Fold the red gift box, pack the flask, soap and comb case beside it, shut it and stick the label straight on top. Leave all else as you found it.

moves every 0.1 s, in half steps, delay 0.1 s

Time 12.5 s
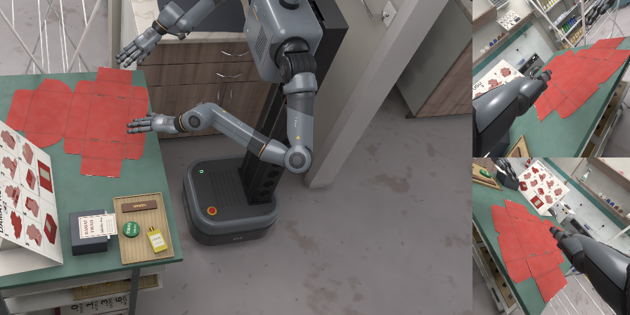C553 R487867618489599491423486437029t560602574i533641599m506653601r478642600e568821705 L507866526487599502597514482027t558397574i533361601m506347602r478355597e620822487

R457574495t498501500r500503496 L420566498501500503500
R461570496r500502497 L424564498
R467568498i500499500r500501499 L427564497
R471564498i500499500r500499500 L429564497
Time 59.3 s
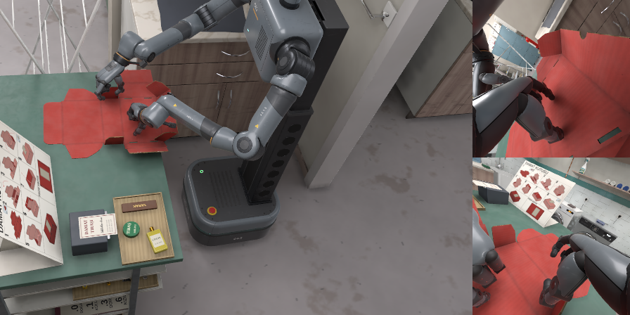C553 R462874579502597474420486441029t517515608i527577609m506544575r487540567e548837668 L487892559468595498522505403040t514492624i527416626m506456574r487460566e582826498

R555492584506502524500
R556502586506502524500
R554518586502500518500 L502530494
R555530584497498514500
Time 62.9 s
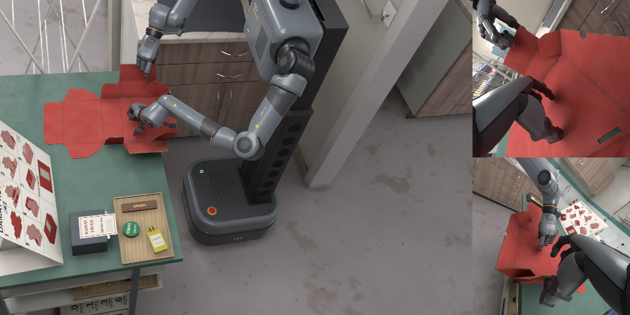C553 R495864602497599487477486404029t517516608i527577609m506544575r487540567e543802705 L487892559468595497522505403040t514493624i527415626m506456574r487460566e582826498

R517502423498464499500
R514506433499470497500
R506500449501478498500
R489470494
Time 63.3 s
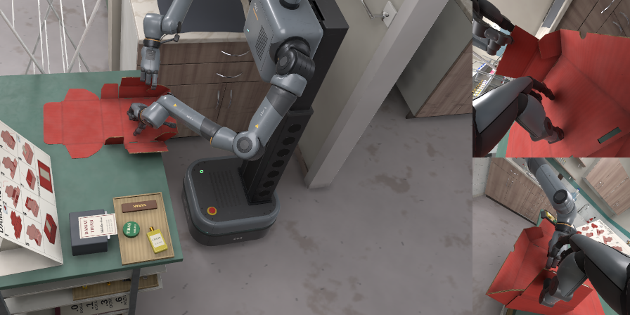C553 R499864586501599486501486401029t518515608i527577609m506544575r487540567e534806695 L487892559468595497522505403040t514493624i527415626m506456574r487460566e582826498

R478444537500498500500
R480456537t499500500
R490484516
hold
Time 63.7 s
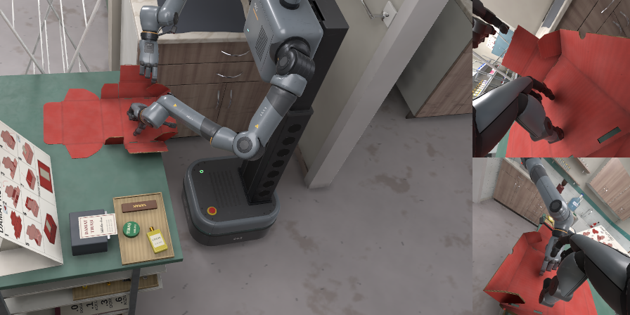C553 R497855591500599486504486401029t518516608i527577609m506544575r487540567e534800699 L487892559468595497522505403040t514493624i527416626m506456574r487460566e582826498

hold
hold
hold
hold
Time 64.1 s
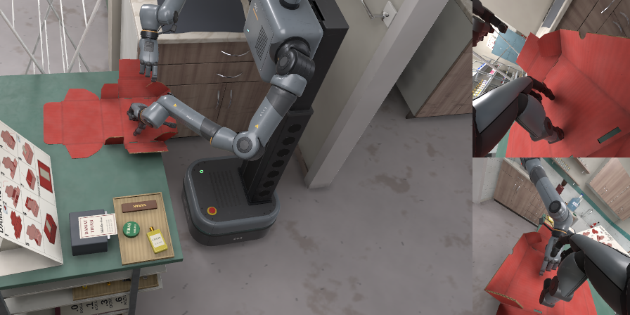C553 R497855591501599486504486401029t517515608i527577609m506544575r487540567e534800699 L487892559468595497522505403040t514493624i527415626m506456574r487460566e582826498

Rt500500502i500501503
Rt500495508i500507510
Rt500486514i501518515
Rt500476512i502523511
Rt500478506i501518504
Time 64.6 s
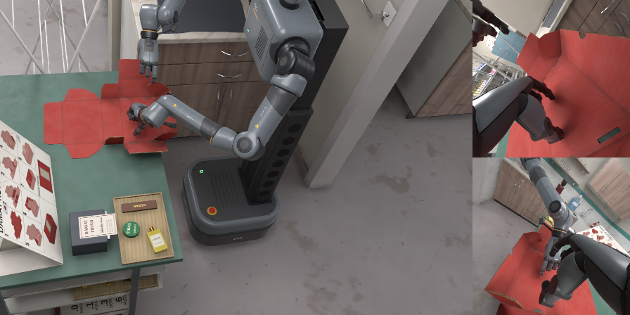C553 R497855591501599486503486401045t517507619i528591623m506544575r487540567e534800699 L487892559468595497522505403040t514493624i527415626m506456574r487460566e582826498

hold
Ri500503500
Rt500497500
hold
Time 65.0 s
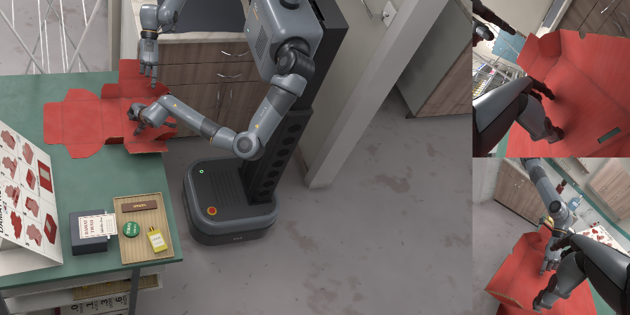C553 R497855591501599486503486401069t517489622i529605624m506544575r487540567e534800699 L487892559468595497522505403040t514493624i527415626m506456574r487460566e582826498

R483504500500498500500t500510501i499492501
R449506505504492499500t500517502i498486501
R417508510511488500500t500517501i499486500
R402510511513486500500t500513500i499488500
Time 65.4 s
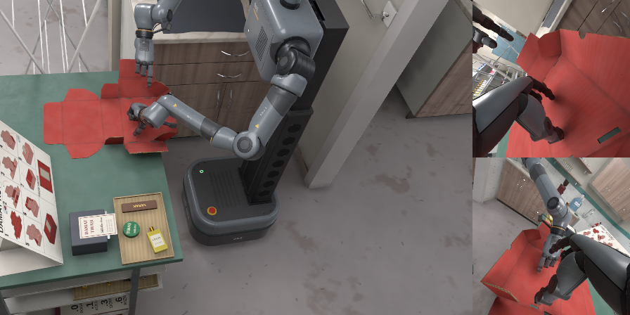C553 R488856593501599490508490401049t517502624i528592625m506544575r487540567e530800695 L487892559468595497522505403041t514493624i527415626m506456574r487460566e582826498

R403512509510486502500t500512500i499488500
R407514509510486502500t500513500i499487500
R414520509510488502500t500502500i500498500
R423536506508492501500t500509499i499492499m500500498r500500498
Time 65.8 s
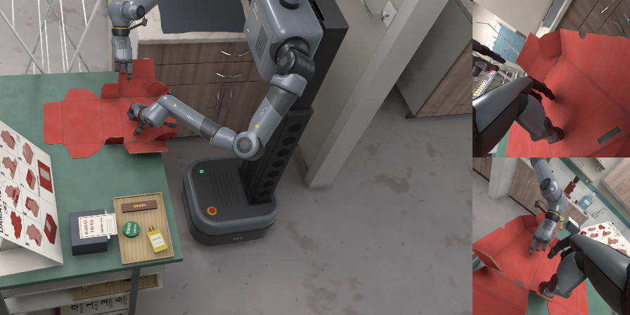C553 R469859595501600497519497402030t517515624i526579625m506544575r487540567e522801682 L487892559468595497522505403041t514493624i527415626m506456574r487460566e582826498

R432554501506496500500t500499500i500497500m500500499r500500499
R442570496t500501500i500495500m500500501r500500501
R455570496t500501500i500498500m500500501r500500501
R475546497t501514498i499487498m500500498r500500499
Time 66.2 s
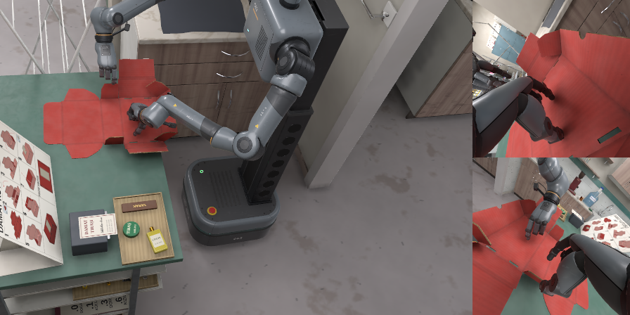C553 R457871595501600500521500402027t517516623i526575625m506544575r487540567e518805668 L487892559468595497522505403041t514493624i527415626m506456574r487460566e582826498

Rt500502500i500499500m500500499r500500499
R496504501m500500501r500500501
Rr500500501
R492510497500500500500t500502501i500497501m500500501
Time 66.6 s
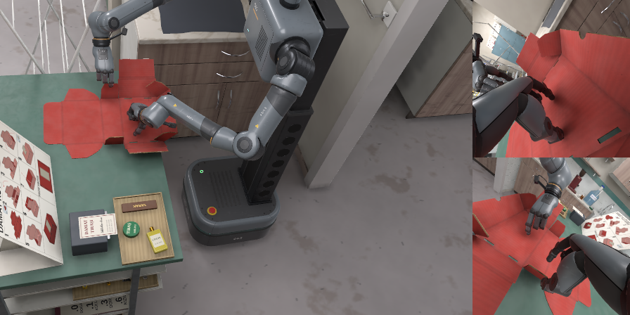C553 R457873595500600500521500402023t517519623i526573625m506544575r487540567e518805667 L487892559468595497522505403041t514493624i527415626m506456574r487460566e582826498

R487528495t500505500i500496500
R484542492t500506500i499496500
R483544494t500505500i499494500
R485540495499500502500t500504500i500496500
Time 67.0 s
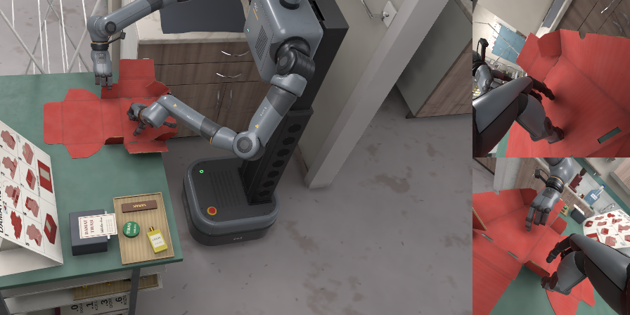C553 R455878594501600500521500402016t517524624i526569625m506544575r487540567e517807664 L487892559468595497522505403041t514493624i527415626m506456574r487460566e582826498

R487530495t500504500i500495500
R491522497t500504500i500495500
R492512497t500504500i500495500
Rt500504500i500495500
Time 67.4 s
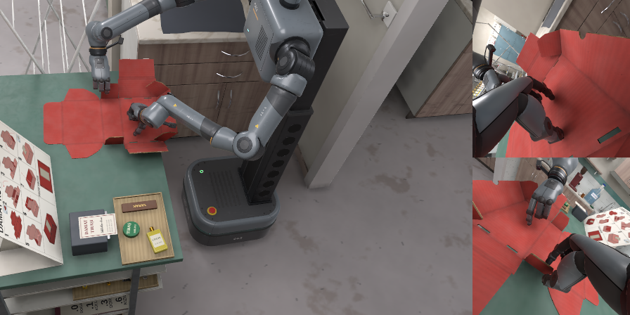C553 R453884594500600499521500402007t517529624i525562625m506544575r487540567e517808658 L487892559468595497522505403041t514493624i527415626m506456574r487460566e582826498

Rt500504500i500495500
Rt500504500i500495500
Rt500505500i500494500
Rt500505500i500494500
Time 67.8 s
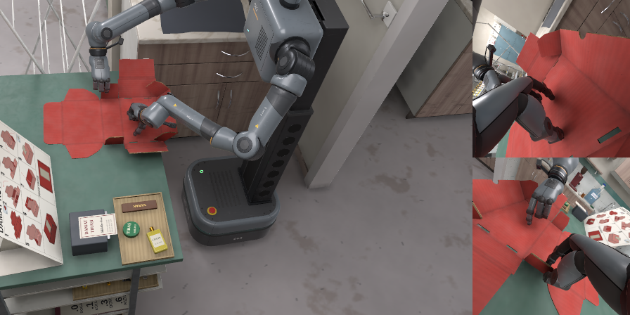C553 R453884594499600500521500402000t517534624i524556625m506544575r487540567e517808658 L487892559468595497522505403041t514493624i527415626m506456574r487460566e582826498

Rt500505500i500494500
Rt500502500i500497499
R498502499499500502500t500506498i499492497m500500499r500500499
R508494496498500512500t501513495i499488494m500500497r500500497
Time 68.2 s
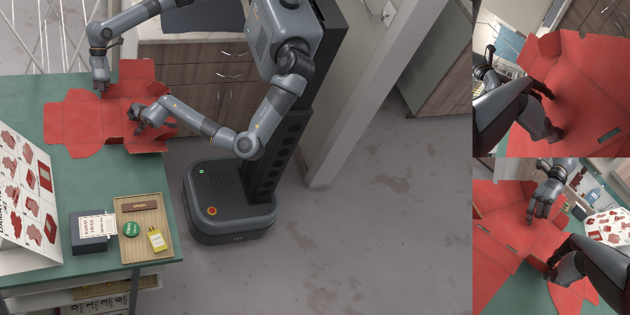C553 R454883594499600499521500402000t517535624i524552625m506544575r487540567e518809659 L487892559468595497522505403041t514493624i527415626m506456574r487460566e582826498

R520484492497502525500t502518493i499486493e520502580
R530482494500504530500i499488493m500500497r500500497e523496587
R534484493504506531500i499489494m500500497r500500497
R537488492508508531500i499487493m500500497r500500497
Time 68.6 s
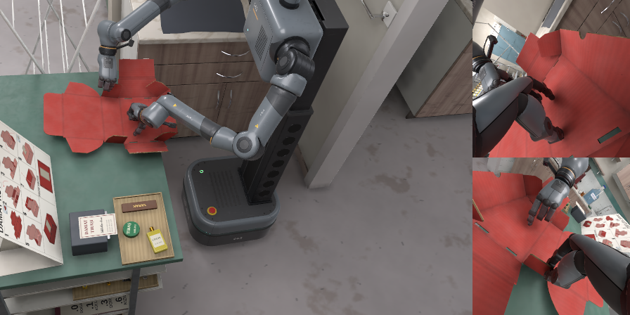C553 R458880593478598500518504402000t516538623i524552625m506544571r487540563e522808675 L487892559468595498522505403041t514493624i527415626m506456574r487460566e582826498

R539492491508512531500t503514495m500500497r500500497
R541498492508516531500
R541502492507518528500m500500497r500500497
R541508494503522527500
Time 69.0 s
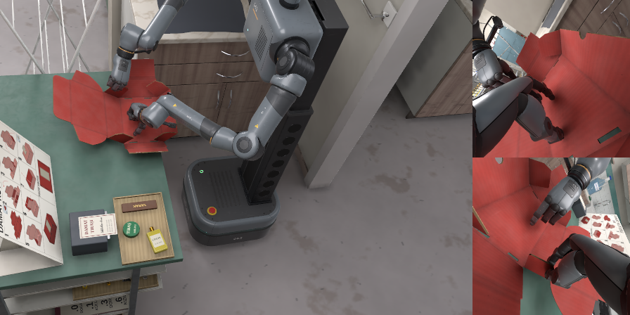C553 R465878592459591508506512401000t515538623i524552625m506544568r487540560e527810682 L487892559468595498522505403041t514493624i527415626m506456574r487460566e582826498

R538514495500524528500
R538518495497526526500t505513496m500500497r500501499
R536522496493526525500
R532526499487526525500
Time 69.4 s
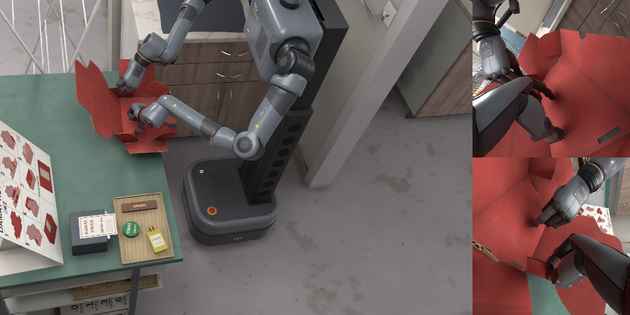C553 R473878591442580516484508402000t515539623i524552625m506544564r487541558e543825685 L487892559468595498522505403041t514493624i527415626m506456574r487460566e582826498

R527528501486520520500m500501499r500501499
R515524501494512511500
R502518501499504504500
hold
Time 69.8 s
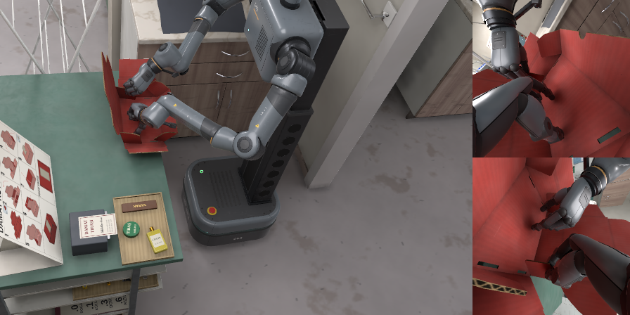C553 R477880591435574517474499403000t515539623i524552624m506545563r487542557e554833683 L487892559468595498522505403041t514493624i527415626m506456574r487460566e582826498

hold
R499518502499500502500t506516494i499482492r500501500
R505522504495500507500t507525489i498474485
R509524505493500508500t507526488i498473484
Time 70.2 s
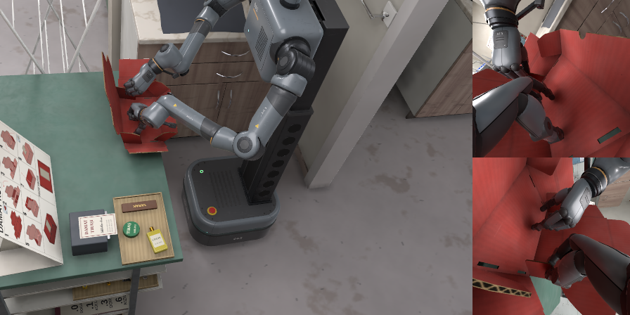C553 R478881591432572515474496403000t515539623i524551624m506545563r486543557e557834684 L487892559468595498522505403041t514493624i527415626m506456574r487460566e582826498

R507524505493500508500t507527488i498473484
R503522503
R499520502500500500500
hold
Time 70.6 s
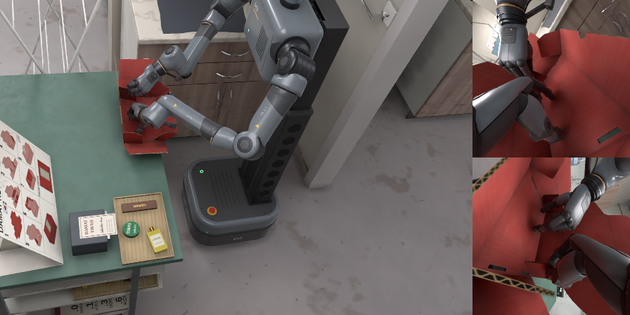C553 R479881591428569512475491404000t515539623i524551624m506545563r486543557e563837684 L487892559468595497522505403041t514493624i527415626m506456574r487460566e582826498

hold
L505472493498496495500t503506500i501493500
L517438487498492493500t503508500i501492500
L518408485499490496500t501507500i501493500m500500501
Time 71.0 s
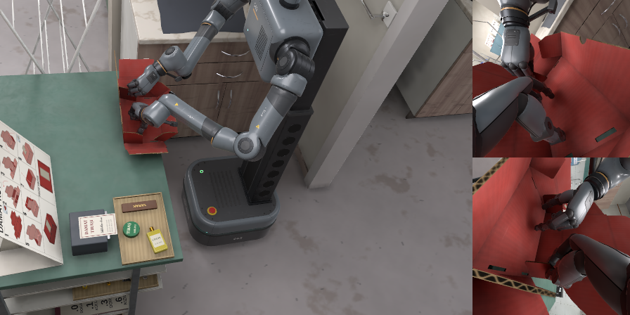C553 R479881591428569512475490404000t515539623i524551624m506545563r486543557e563837684 L489885558470595496525504403049t517498624i528409626m506456574r487460566e584824495

L524410481500490494500t500507500i500494500r500500501
Rt509527487i498473484 L524424475505482491500
L528448465509474486500
L531464456512470483500
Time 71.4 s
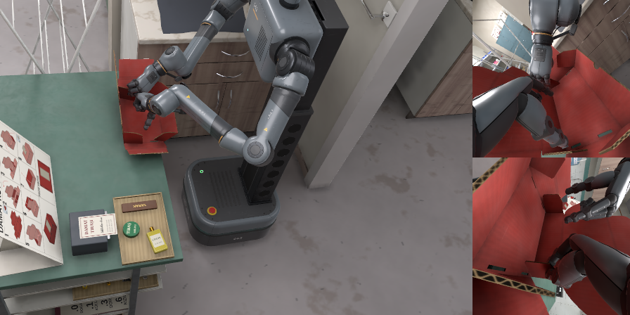C553 R479881591428569512475491404000t515539622i524551624m506545563r486543557e563837684 L495869552476597496538505408059t516505624i528403626m506456574r487460567e591819488

L536472449514468484500
L536476447514468484500
L534480447512470483500
L534484442514470486500
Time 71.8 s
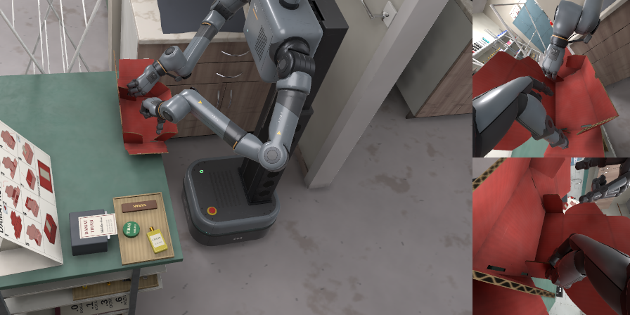C553 R479881591428569512475491404000t515539622i524551624m506545563r486543557e563837684 L504863541488599502560509420059t516505624i528403626m506456574r487460567e603815482

L537486435515468488500
L539492427517468489500e574472484
L538498420517468489500e574470489
L539502416517468489500
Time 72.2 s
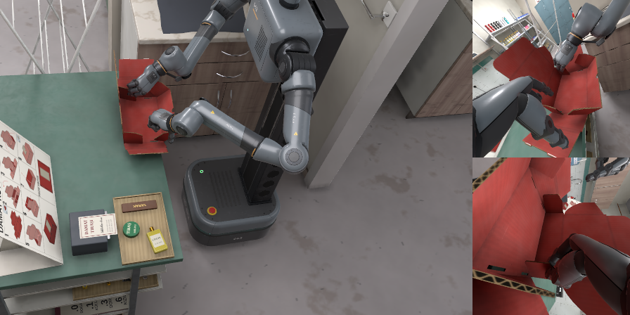C553 R479881591428569512475491404000t515539622i524551624m506545563r486543557e563837684 L513861526494599512578512438059t516505624i528403626m506456574r487460567e618809479

L537502416516468491500
L537504418518468492500
L535510421518468492500
L528528436516470491500
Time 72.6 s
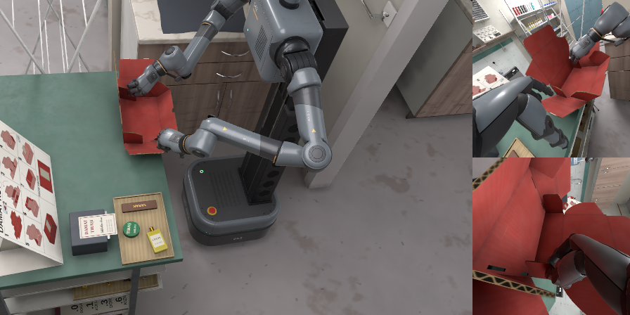C553 R479881591428569512475491404000t515539622i524551624m506545563r486543557e563837684 L523861508495597524591515461059t516505624i528403626m506456574r487460567e633802478

L520550452516472491500
L508576473517474494500
L499592491517476495500
L496564501510484495500
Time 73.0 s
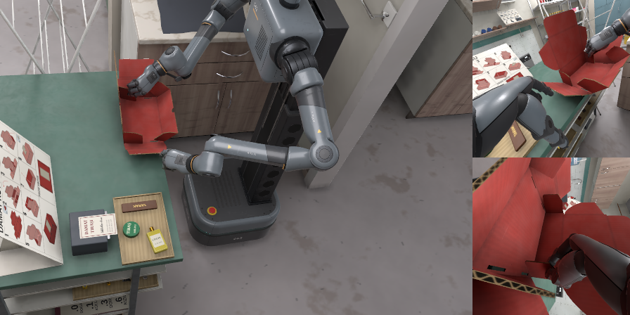C553 R479881591428569512475491404000t515539622i524551624m506545563r486543557e563837684 L526873502494594534597514479059t516505624i528403626m506456574r487460567e636805481

Rt510526488i498472484 L497524501
hold
hold
hold
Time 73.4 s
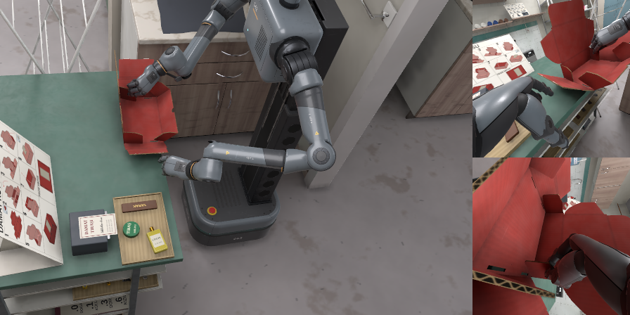C553 R479881591428569512475491404000t516539622i524551625m506545563r486543557e563837683 L526878502494593536598513484059t516505624i528403626m506456575r487460567e636809483

hold
L494502498
L492502497
hold
hold
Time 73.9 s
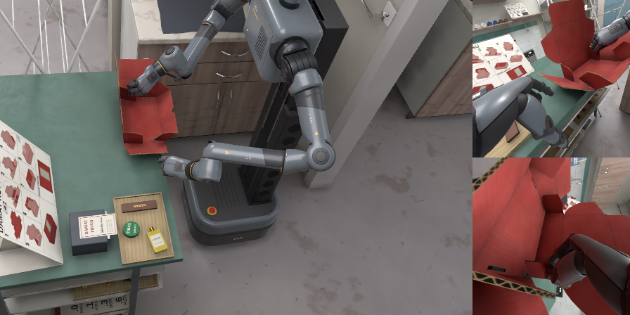C553 R479881591428569512475491404000t516539622i524551625m506545563r486543557e563837683 L525879502494593536598513484059t516505624i528403626m506456575r487460567e636810483

L496502501
hold
Li500499500
Lt500502500i500497500m500499508r500501503
Lt500504499i501495499m500489530r501503518
Lt501506498i501494498m500461546r499481545
Lt501506498i501495498m500440539r496448551
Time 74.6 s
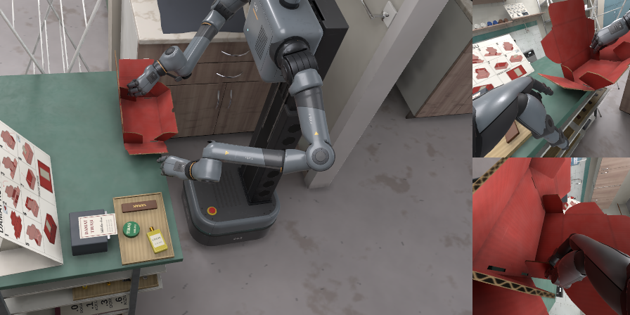C553 R479881591428569512475491404000t516539622i524551625m506545563r486543557e563837683 L525879502494593536598513484066t516508623i529399625m506453594r487463578e636810483

Lm500447520r495433534
Lm500475503r496450510
Lm500490499r498479499
Lr499493498
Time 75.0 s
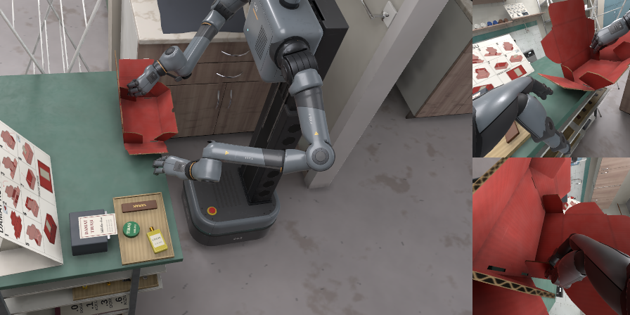C553 R479881591428569512475491404000t516539622i524551625m506545563r486543557e563837683 L525879502494593536598513484096t517513622i529398625m506397625r483400623e636810483

Lm500493499
Lm500487496
Lm500487496
Lm500487496
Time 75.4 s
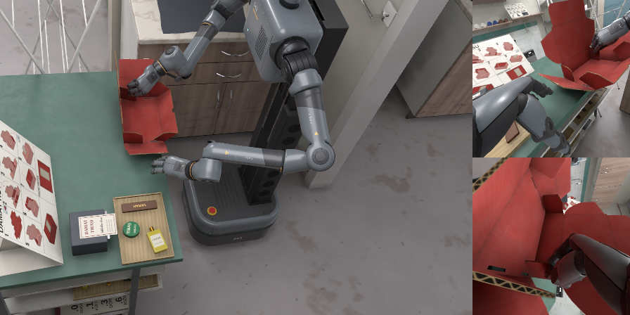C553 R479881591428569512475491404000t516539622i524551625m506545563r486543557e563837683 L525879502494593536598513484096t517513622i529398625m506386622r482393621e636810483

Lm500488495
Lm500488494
Lm500488493
Lm500490494
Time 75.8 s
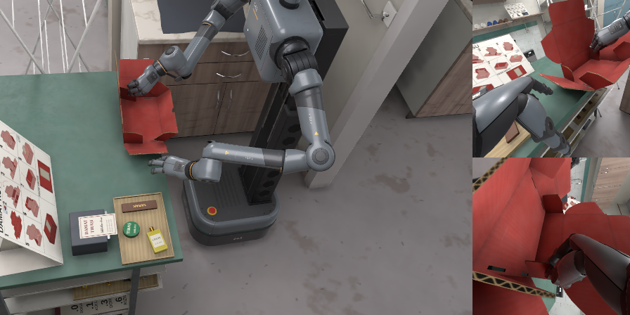C553 R479881591428569512475491404000t516539622i524551625m506545563r486543557e563837683 L525879502494593536598513484096t517513621i529398625m506370616r482393621e636810483

Lm500493496
Lm500495498
Lm500496498
Ri498471483 Lm500496498
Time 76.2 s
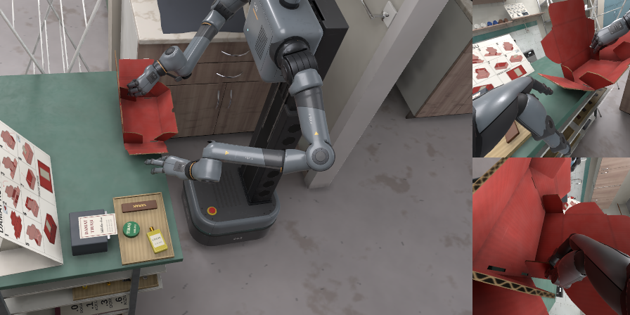C553 R479881591428569512475491404000t516539623i524551625m506545563r486543557e563837683 L525879502494593536598513484096t517513621i529398625m506358609r482393621e636810483

Lm500496498
Lt499504498
Lt501493502m500497498
Lt501493502m500496498
Lt501494502
Lm500497498
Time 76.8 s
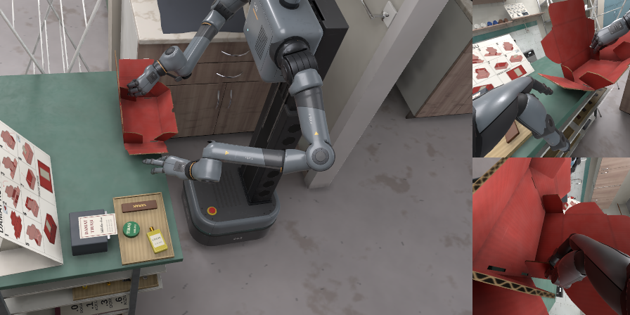C553 R479881591428569512475491404000t516539623i524551625m506545563r486543557e563837683 L525879502494593536598513484096t518508623i529398625m506352606r482393621e636810483

Lm500496496
Lm500496496
hold
Lm500498498
hold
Lm500499499
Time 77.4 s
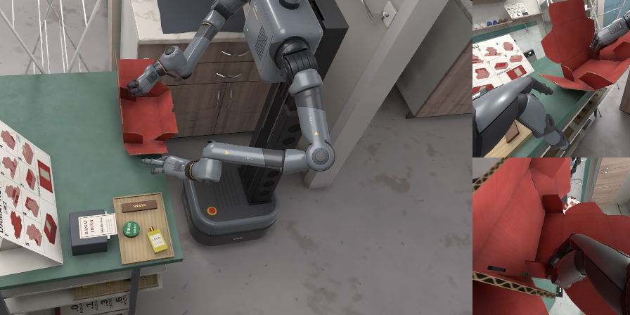C553 R479881591428569512475491404000t516539623i524551625m506545563r486543557e563837683 L525879502494593536598513484096t518508623i529398625m506347601r482393621e636810483

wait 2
Le503514510
L496500501e509540527
L496500501500502500500e511558545
Le509562552
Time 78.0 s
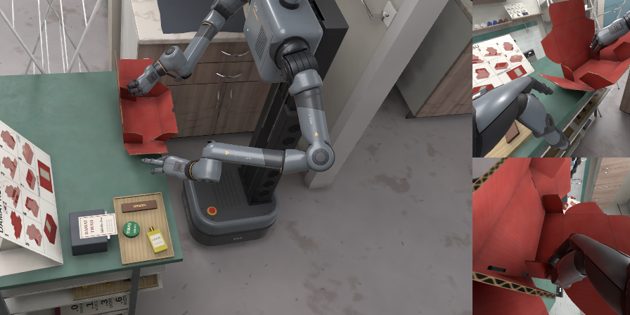C553 R479881591428569512475491404000t516539623i524551625m506545563r486543557e563837684 L525878502494593536598513484096t518508623i529398625m506347601r482393621e637817488

L494502498499500502500e503560556
L494502498e498560559
Le491558560
Rt510526487i498471482 L496500499e486554561
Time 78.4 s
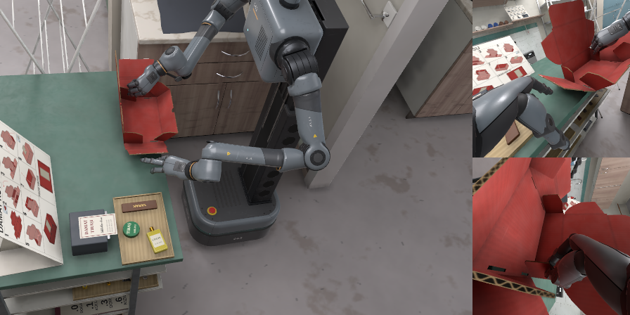C553 R479881591428569512475491404000t516539623i524551625m506545563r486543557e563837684 L525879502493593536598514484096t518508623i529398625m506347601r482393621e637830501

L494500498498500499500e479550563
L494500498e474546565
Le478532547
hold
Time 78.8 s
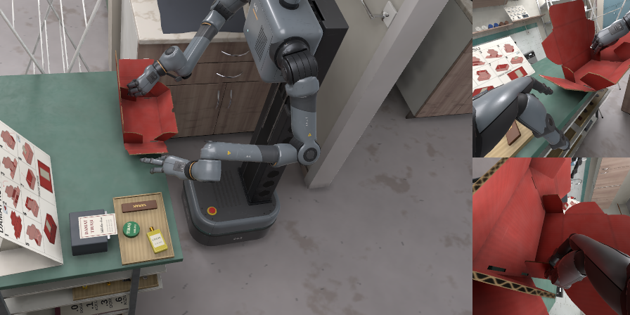C553 R479882591428569512475491404000t516539622i524550624m506545563r486543557e563837684 L525879502493593536598514484096t518508623i529398625m506347601r482393621e632839514

hold
hold
hold
L498516510513494505500
